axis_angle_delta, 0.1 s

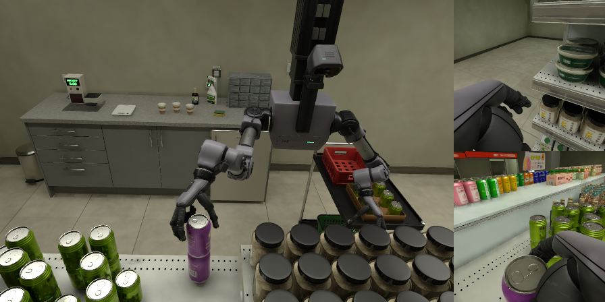R 770 -414 1446, 54 30 -79, 50 -87 1, 85, tips 15 -3 124, 25 96 126, 5 97 126, -11 40 66, -27 38 59. L 427 254 1136, 41 -38 -83, -67 -74 1, 96, tips 15 12 123, 26 -105 124, 5 -106 125, -16 -106 122, -40 -102 103. Base. Camera 1357 -347 2060, -85 0 -52, -2 100 4

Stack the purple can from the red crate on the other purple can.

right position: -0.5 -0.3 0.3; gripper: 9.4; thumb: 0.0 -0.6 0.0; index: 0.1 0.6 0.0; middle: 0.0 0.6 0.0; ring: 0.0 0.0 0.0; little: 0.0 0.0 0.0
left position: 0.0 0.0 0.0
base: 0.0 0.0 0.0
